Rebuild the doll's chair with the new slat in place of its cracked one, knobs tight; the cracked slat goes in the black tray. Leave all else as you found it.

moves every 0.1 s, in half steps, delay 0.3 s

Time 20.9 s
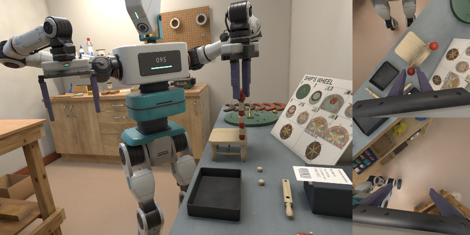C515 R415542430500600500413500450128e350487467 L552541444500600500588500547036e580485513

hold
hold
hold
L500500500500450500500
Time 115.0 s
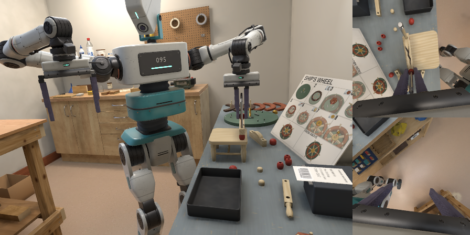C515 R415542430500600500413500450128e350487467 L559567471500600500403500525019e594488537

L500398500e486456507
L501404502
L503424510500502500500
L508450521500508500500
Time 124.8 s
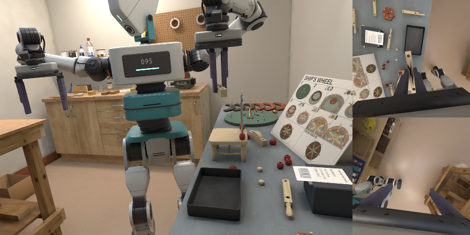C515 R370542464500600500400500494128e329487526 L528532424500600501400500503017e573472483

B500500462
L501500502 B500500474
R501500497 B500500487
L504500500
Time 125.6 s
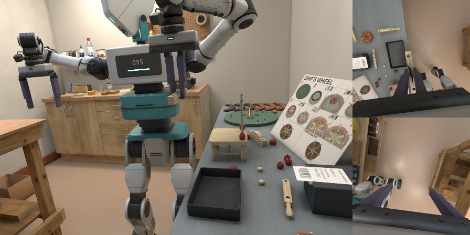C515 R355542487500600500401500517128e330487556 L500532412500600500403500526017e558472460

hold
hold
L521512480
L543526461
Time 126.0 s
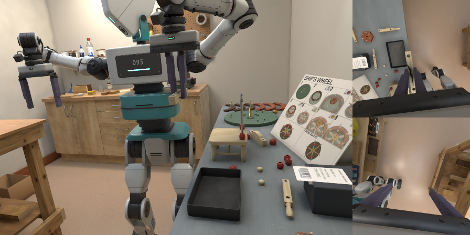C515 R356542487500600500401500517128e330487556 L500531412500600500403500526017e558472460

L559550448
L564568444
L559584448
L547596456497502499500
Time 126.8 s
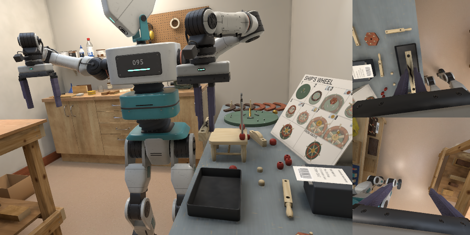C515 R356542487500600500401500517128e330487556 L517555396500600500404500527017e562484457

L503578496
L499550498
L500522500500500500500
hold
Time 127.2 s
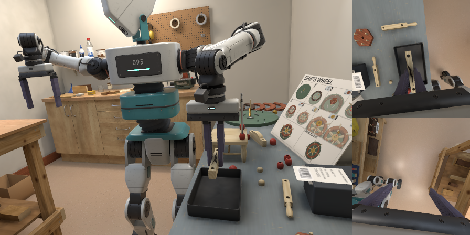C515 R356542487500600500401500517128e330487556 L521578393500600500404500527017e562493454

hold
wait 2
L498526501
L500554500
L500566500
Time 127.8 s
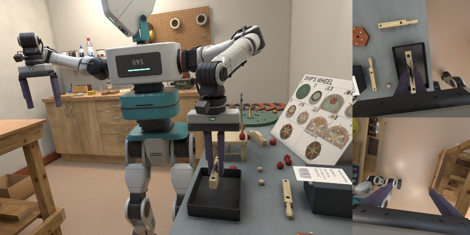C515 R356542487500600500401500517128e330487556 L521582393500600500404500527017e562496453

L500560500
L500544500
L500526500500500500522
L500512500
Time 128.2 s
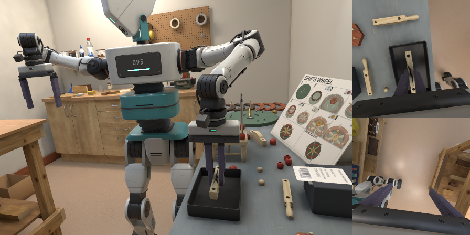C515 R356542487500600500401500517128e330487556 L521592393500600500404500527017e561500452

hold
hold
hold
hold
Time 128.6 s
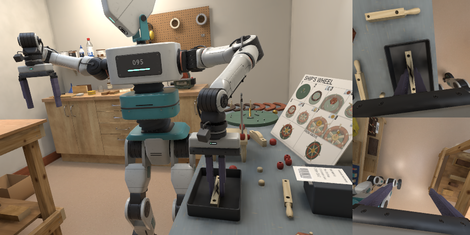C515 R356542487500600500401500517128e330487556 L521599393500600500404500527017e560503451

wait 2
L500466500
L500428500
L504398503e515452517
L510386506500502500500e518446522
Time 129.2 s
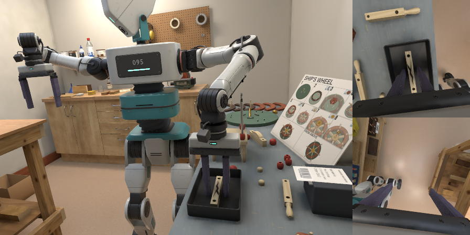C515 R356542487500600500401500517128e330487556 L521599393500600500404500527039e560503451

L521380512500512500500e522450527
L531382518502524499500
L541388524502534499500
L551394530502538499500
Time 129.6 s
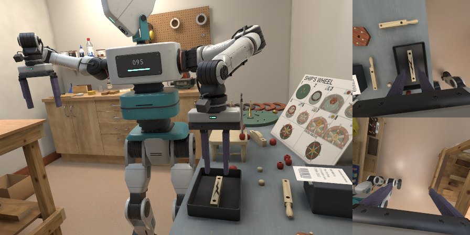C515 R355542487500600500401500517128e330487556 L522578393500600499404500527039e563494454

L563402538502542499500
L572410542502542499500
L578422544502538499500
L575434543502532499500
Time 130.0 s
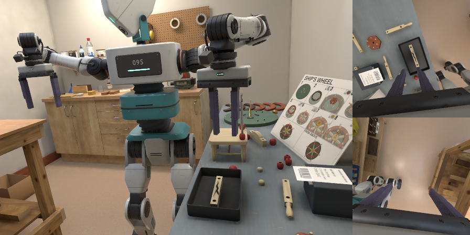C515 R356542487500600500401500517128e330487556 L529556397500600499411500546039e571486462

L560454535502522499500
L543472523502512499500e517498525
L523488511e507496514
hold
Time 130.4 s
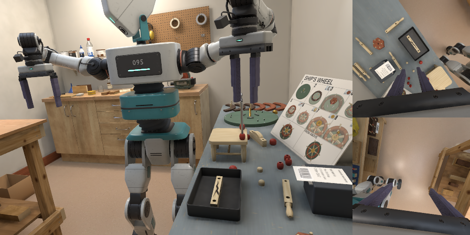C515 R356542487500600500401500517128e330487556 L547535407500600499430500572039e580485473

L500502500
hold
L500502500500500500500 B499500500
B492500496
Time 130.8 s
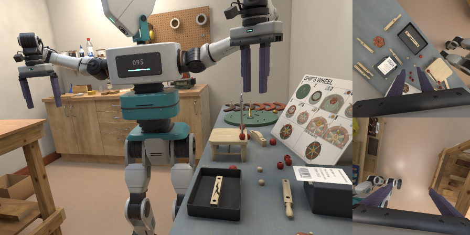C515 R356542487500600500401500517128e330488556 L553532411500600500434500576039e583485477

B479500489
B464501481
B451501475
R500498504 L499496503 B444501471
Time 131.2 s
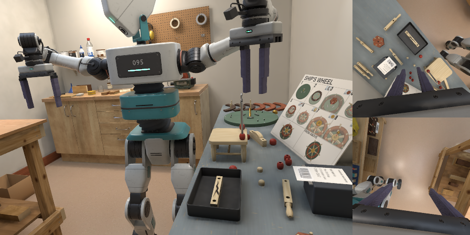C515 R355542488500600500402500518128e330487558 L553532411500600500435500576039e583485477

B443501470
B446502471
B453502475
L502502499 B464501481
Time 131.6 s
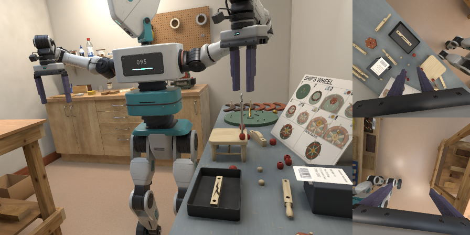C515 R356542516500600500403500524128e335488587 L547532424500600500440500580039e582485488

B479500488
R500502496 B493500497
R499502494 B501500508
B502500519
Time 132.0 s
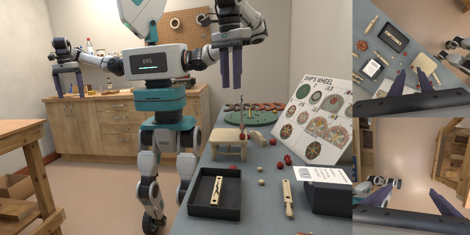C515 R359542543500600500405500531128e344488617 L543531438500600500446500584039e582485500

L503500501 B501500531
B500500541
R502500499 L503500501 B499500551
L503502501 B499500559
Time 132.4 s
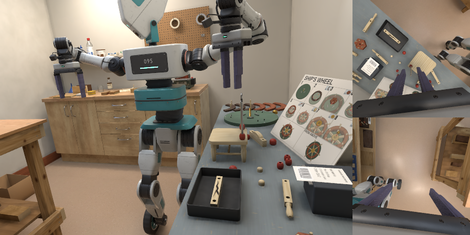C515 R360542545500600500405500531128e344488616 L544532441500600500446500584039e584485503

B499500566
B500500572
R501500497 B500500575
L500500500 B500500577
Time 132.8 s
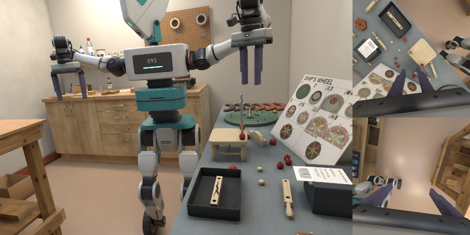C515 R367542527500600500401500515128e340487596 L566532454500600500433500574039e595485521

B500500576
B500500574
B500500571
B500500566
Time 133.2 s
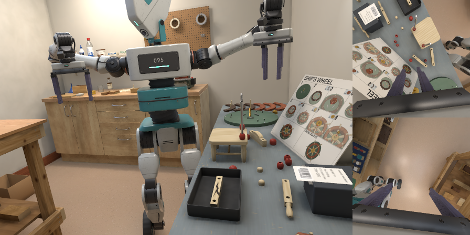C515 R383542504500600500400500493128e341487564 L593532479500600500418500557039e606485550

B500500558
R498500501 B500500549
R498500501 B500500539
L499500498 B500500529
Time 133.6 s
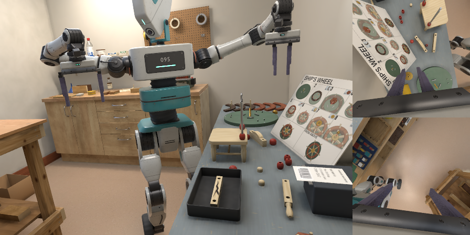C515 R402542486500600500404500471128e348487536 L613532507500600500407500538039e610485579

B500500518
L499500498
R498500501 L499500498
hold
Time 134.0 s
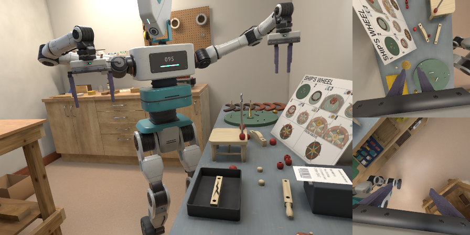C515 R414542478500600500408500460128e355488520 L621532524500600500404500527039e609485596

hold
L500500500
hold
hold
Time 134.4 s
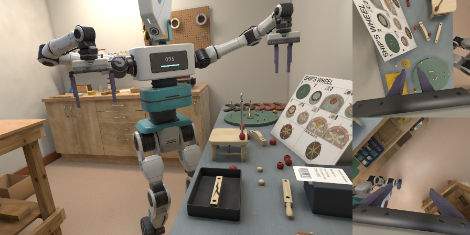C515 R416542477500600500409500458128e355488519 L621532526500600500403500525039e609485597

L524508522
L554518545
L574528564
L585536572
L588544574
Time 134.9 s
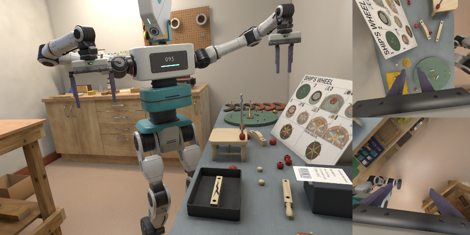C515 R416542477500600500409500458128e355488519 L623532528500600500403500525039e609486599

L587550575
L586556573
L582562571
L578572566
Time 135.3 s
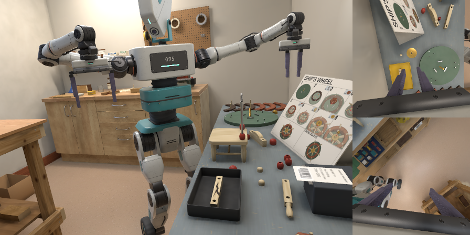C515 R416542477500600500409500458128e355488519 L644541545499600500403499525039e610494607

L572580560
L564590553e499512503
L555598544
L543602532
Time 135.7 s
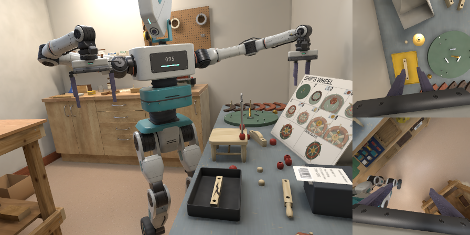C515 R416542477500600500409500458128e355488519 L660554558499600500403499525039e610500612

L529604522
L514582511
L506554504
L502526499
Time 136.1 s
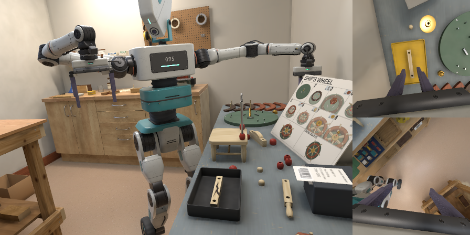C515 R416542477500600500409500458128e355488519 L673578569499600500403499525039e611503611

hold
hold
hold
hold
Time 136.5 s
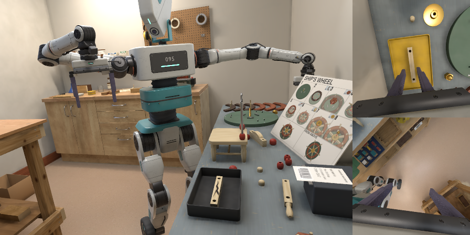C515 R416542477500600500409500458128e355488519 L674588570500600500403500525039e611506608

L496486493500502500500
L491476487
L491490487500502500500
L494512492
L496522496
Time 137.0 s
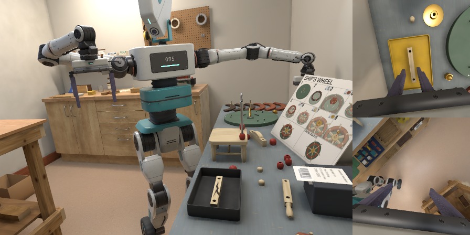C515 R416542477500600500409500458128e355488519 L674588570500600500403500525039e611506608

L499518498
L499510498
hold
L500500500
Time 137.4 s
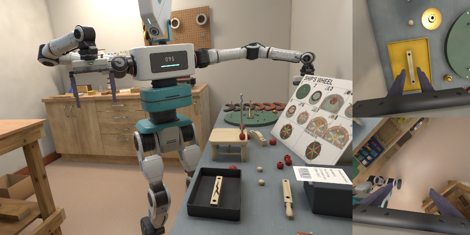C515 R416542477500600500409500458128e355488519 L672588567500600500404500526039e611506608

hold
L500504500
L500522500
L500542500
L501544502
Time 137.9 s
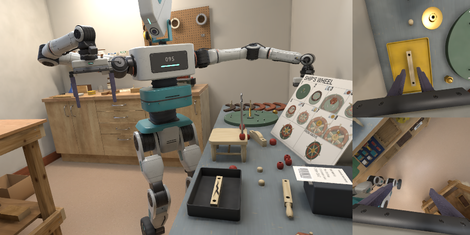C515 R416542477500600500409500458128e355488519 L672589567500600500404500526039e611506608

L500534500
L499518498
hold
hold
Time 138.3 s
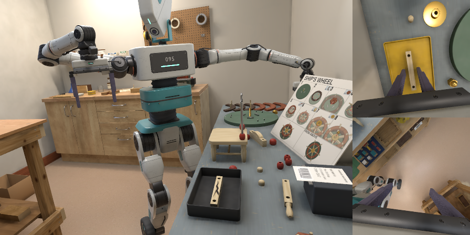C515 R416542477500600500409500458128e355488519 L672596567500600500404500526039e612508606

L501498502500500500461
hold
L500500500
hold
hold
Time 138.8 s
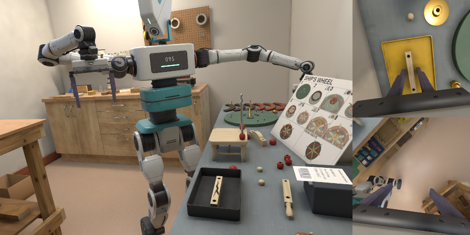C515 R416542477500600500409500458128e355488519 L672599567500600500404500527039e612508605

hold
hold
hold
L500468500
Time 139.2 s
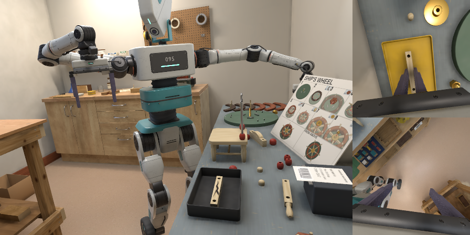C515 R416542477500600500409500458128e355488519 L672599567500600500404500526017e612508605

L497434499
L484408490
L470396479
L451398469
L435408459501502502500
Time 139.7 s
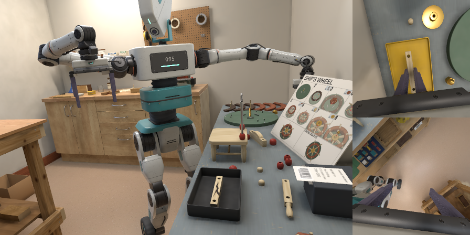C515 R416542477500600500409500458128e355488519 L671589567500600500404500526017e611507608

L424420451
L418430447501502502500
L413438443
L410442440501502502500
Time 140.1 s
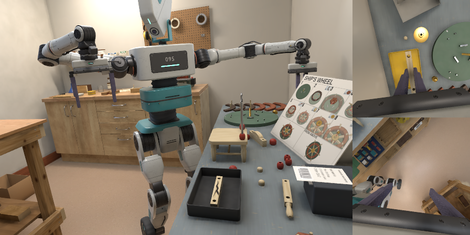C515 R416542477500600500409500458128e355488519 L660568559501600500404501527017e610504615

L406448437499504503500e503474479
L404454438499504503500
L404456438
L404460436501502502500
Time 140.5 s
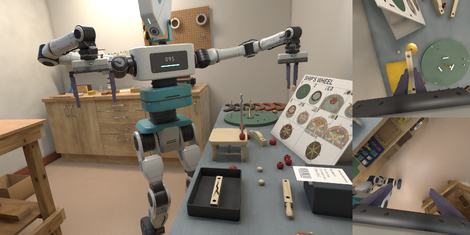C515 R416542477500600500409500458128e355488519 L641554547501600500404501529017e610502615

L401464435501504502500
L401466435
L404468436499502503500e495458445
L404470436499502503500
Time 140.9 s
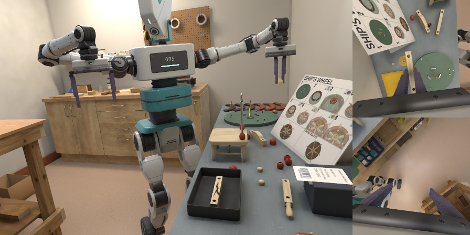C515 R416542477500600500409500458128e355488519 L620544534501600500405501530017e610495607

L403470435498502501500
L403474435498502501500
L404476438
L412480444501502502500e472462431
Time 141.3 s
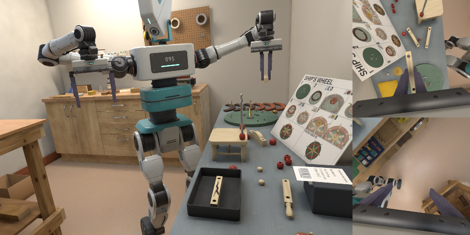C515 R416542477500600500409500458128e355488519 L598537520500600500405500532017e609487594

L433484455
L459490471498502501500
L479496486
hold
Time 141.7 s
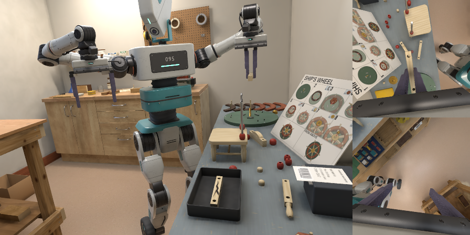C515 R416542477500600500409500458128e355488519 L578532507500600501406500533017e604478578

hold
hold
B500500497
B500500489
B500500476
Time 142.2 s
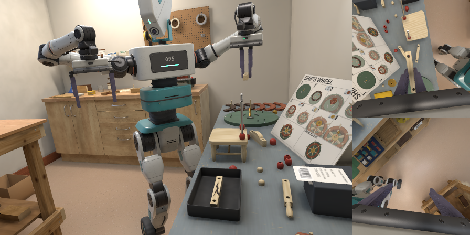C515 R416542477500600500409500458128e355488519 L574532504500600500406500534017e601476573

R498500501 B500500464
B500500453
R498500501 L499500498 B500500444
B500500436
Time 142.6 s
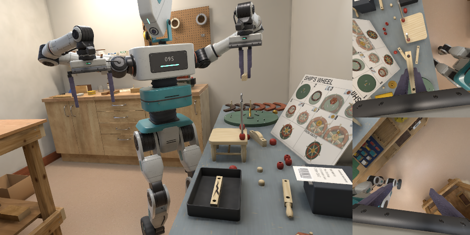C515 R412542479500600500408500461128e353488523 L571532501500600500407500537017e601476569

R498500501 L497500499 B500500430
B500500426
B500500425
B500500425
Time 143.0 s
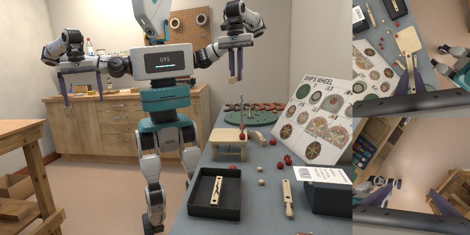C515 R396542491500600500403500477128e345488545 L556532486500600500415500552017e597476548

B500500428
B500500433
B500500439
R500500500 B500500448
